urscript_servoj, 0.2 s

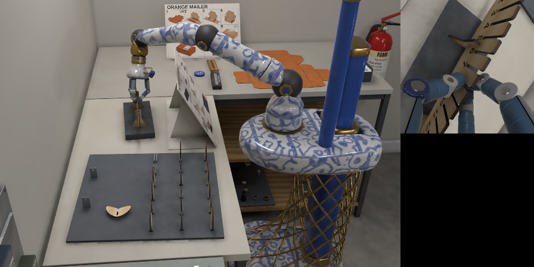R joints 19 59 -26 53 45 82 -54, 627 -209 125, 11 38 -92, 98 13 17, 0, tips 0 -11 145, 4 3 146, -5 2 145. Torso joints 580. Base. Camera 518 1509 1030, -8 -84 -53, -100 9 1
servoj([0.3235, 1.0373, -0.4491, 0.9185, 0.7805, 1.4385, -0.9438])
rq_move(255)
set_thumb([0.000, -0.011, 0.145])
set_index([0.004, 0.003, 0.146])
set_middle([-0.005, 0.002, 0.145])
set_torso([0.580])
set_base([0.000, 0.000, 0.0000])

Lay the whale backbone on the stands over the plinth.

rq_move(187)
set_thumb([0.000, 0.011, 0.132])
set_index([-0.029, -0.017, 0.112])
set_middle([0.027, -0.015, 0.114])
